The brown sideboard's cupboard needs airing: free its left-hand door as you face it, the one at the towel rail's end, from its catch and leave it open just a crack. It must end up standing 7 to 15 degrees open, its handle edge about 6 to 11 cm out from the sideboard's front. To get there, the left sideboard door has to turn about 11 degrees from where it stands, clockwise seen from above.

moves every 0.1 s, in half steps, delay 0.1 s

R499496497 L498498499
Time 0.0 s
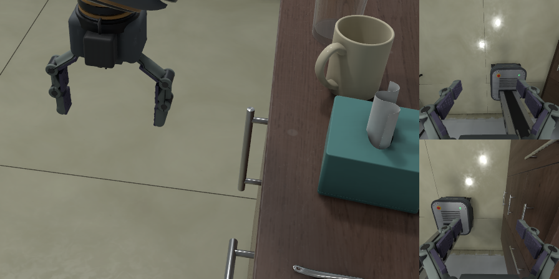C540 R477632414500600500599500487106e488540341 L320633454500600500599500487106e310597376

R504502505504504497500
R513512514510510494500
R527524529517520489500
R541536541525526484500
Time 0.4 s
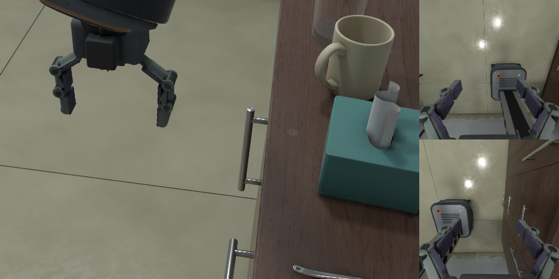C540 R479635416503600505598498482106e486545339 L320632454500600500599500487106e310597376

R550544550529532481500
R554548555529532480500
R554548555529532480500
R555548553529532480477
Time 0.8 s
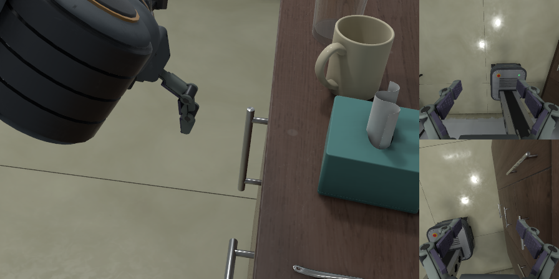C540 R489643426515597519592493463106e476564337 L320632454500600500599500487106e310597376

R556548552530534478500
R556548552530534478460
R557550550530532478460
R555550549530532478460
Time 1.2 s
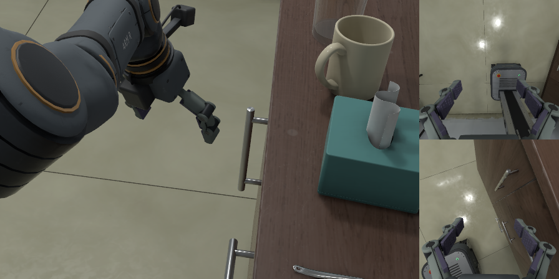C540 R499652435531590531582491443089e465578341 L320632454500600500599500487106e310597376

R556550547530532478460
R555550544530534478462
R556552543529534480500
R557552541529532480500
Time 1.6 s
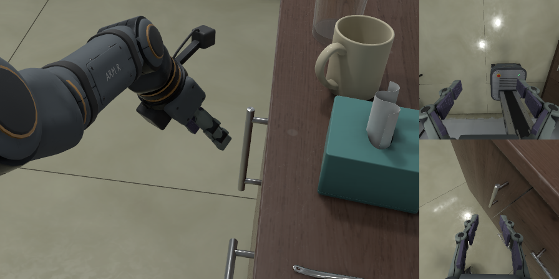C540 R510662444548579537567494426037e455586352 L320632454500600500599500487106e310597376

R552548538527528481500
R546544532523524483500
R535534524517518489500
R524526518
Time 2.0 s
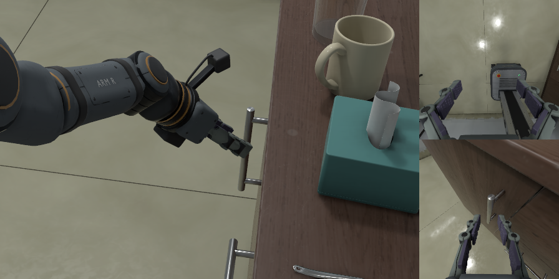C540 R519671450562568540555499416037e450587369 L320632454500600500599500487106e310597376

R513514509
R507506504501500498500
hold
hold
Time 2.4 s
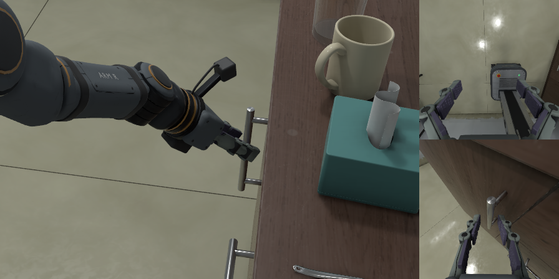C540 R521674452563567540554500416037e449585375 L320632454500600500599500487106e310597376

hold
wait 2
R497494498
R497492496
R497492496
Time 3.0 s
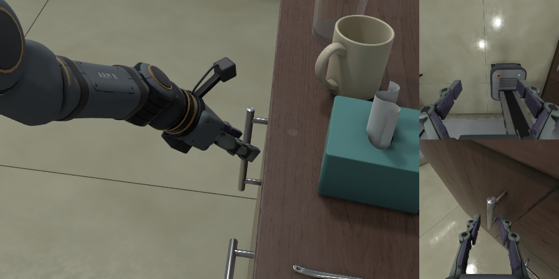C540 R521673452563567540554500416037e449586375 L320632454500600500599500487106e310597376

hold
hold
hold
R506502501
R510506503500500500463
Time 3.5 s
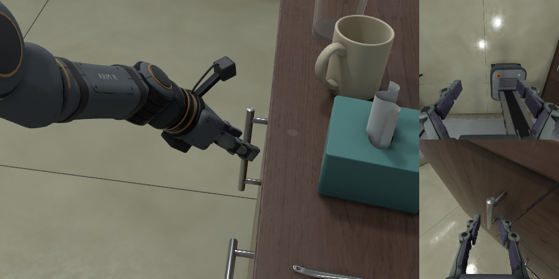C540 R521673451563567540554500416037e449585375 L320632454500600500599500487106e310597376

R509506505
hold
hold
hold
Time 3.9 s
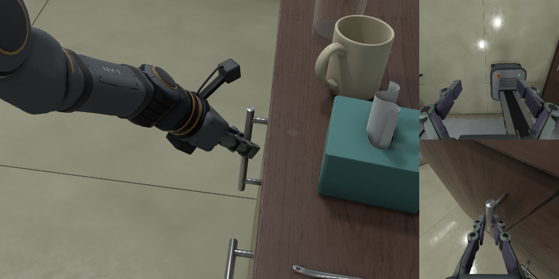C540 R522674452563567540554500416012e450583380 L320632454500600500599500487106e310597376

hold
hold
R488494500500504500500
R478494502500506500500
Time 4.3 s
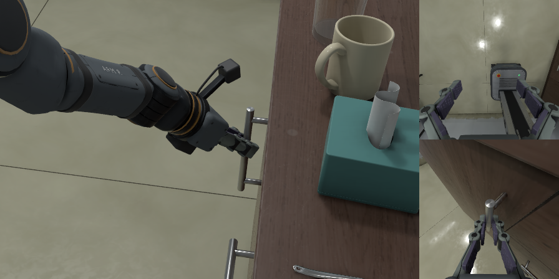C540 R522674452563567539553500415012e449583380 L320632454500600500599500487106e310597376

R464494507500510500500
R453494511500512500500
R443494516500514500500
R437494520500516500500
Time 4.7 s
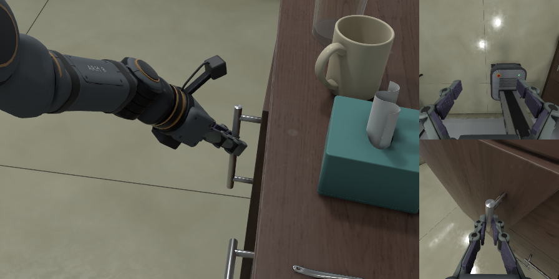C540 R515674454566567534546499411011e445586379 L320632454499600500599500487106e310597376

R440494522500514500500
R445494520502514501500
R459494516502510501500
R470494513502506501500
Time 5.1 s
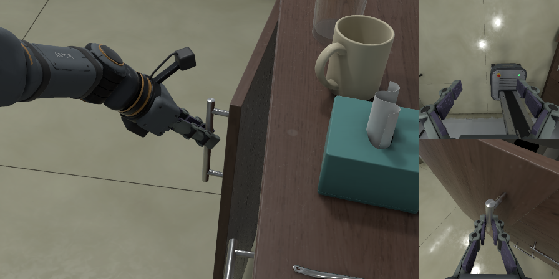C540 R506674458569567527537500407011e440586383 L320632454500600500599500487106e310597376

R483494506
hold
hold
hold
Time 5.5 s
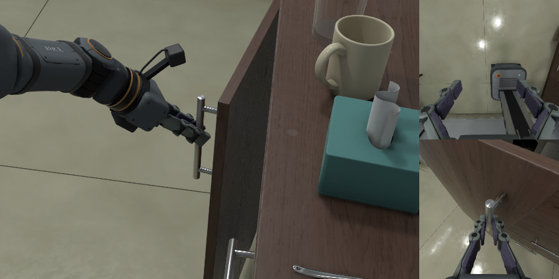C540 R504674459569567526536500407011e439586384 L320632454500600500599500487106e310597376

hold
hold
R497494501
hold
hold
R497494501500498500519
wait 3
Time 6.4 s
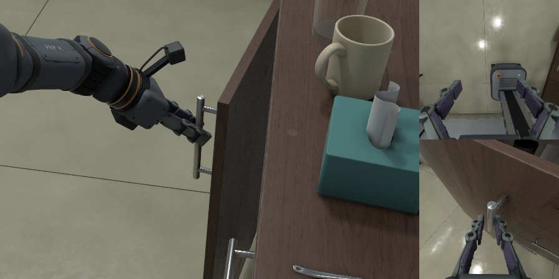C540 R503674459569567527536500407031e439586384 L320632454500600500599500487106e310597376

R496496495
R484484491
R467468486501500498509
R445446476
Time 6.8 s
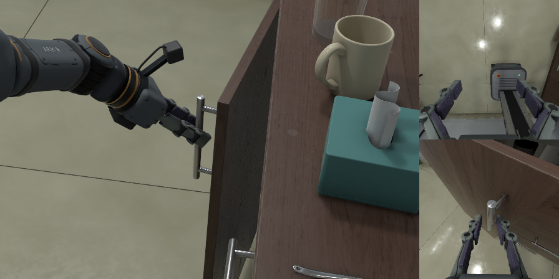C540 R501672458569567527537500407031e438589379 L320633454500600500599500487106e310597376

R428428469501500498540
R419420464500500500540
R422424468500502500540
R438440475498502499540
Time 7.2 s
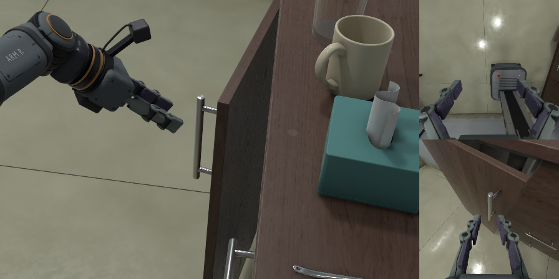C540 R488659453569567528537500407047e433595362 L320632453500600500599500487106e310597376

R459460484498502499540
R480480491498500499540
R491490495501500498532
hold
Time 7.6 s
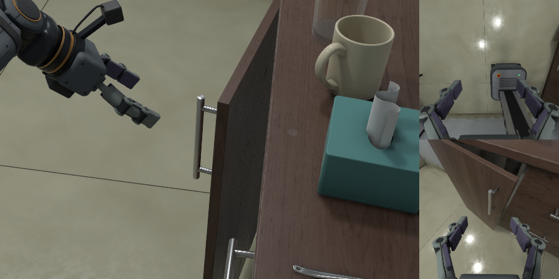C540 R483654451569567527537500407101e430596358 L320633454500600500599500487106e310597376

R499498497
hold
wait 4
R502500497
hold
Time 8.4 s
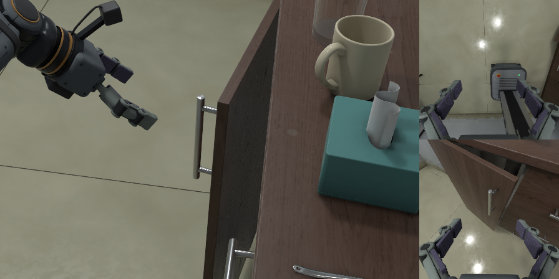C540 R483654451569567527536500407106e429596358 L320632454500600500599500487106e310597376

hold
hold
hold
R498498499
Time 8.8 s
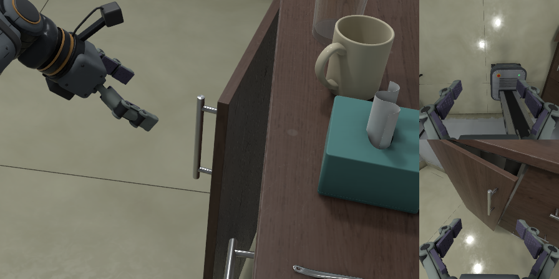C540 R483654451569567527536500407106e430596358 L320632454500600500599500487106e310597376

hold
hold
hold
hold
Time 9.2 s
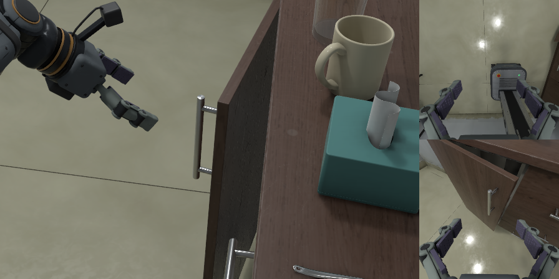C540 R483654451569567527536500407106e430596358 L320632454500600500599500487106e310597376

hold
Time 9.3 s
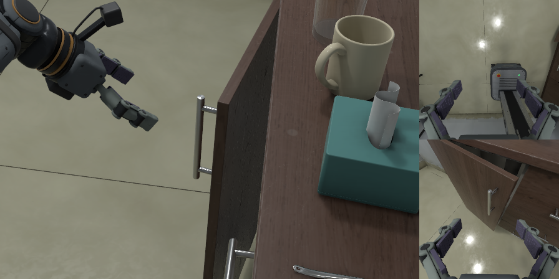C540 R483654451569567527536500407106e430596358 L320632454500600500599500487106e310597376

hold
hold
hold
hold
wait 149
done
